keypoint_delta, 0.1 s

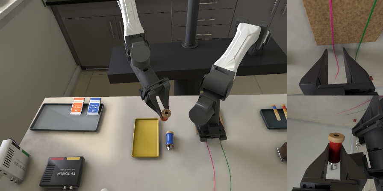R 19 517 379, 44 43 -79, 88 -4 47, 22. L 173 657 367, 4 93 -37, 100 -4 1, 32. Camera 671, -7 74 67, 100 10 0

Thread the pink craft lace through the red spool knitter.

R500500500509500505491501495 L499500501506500498497500498
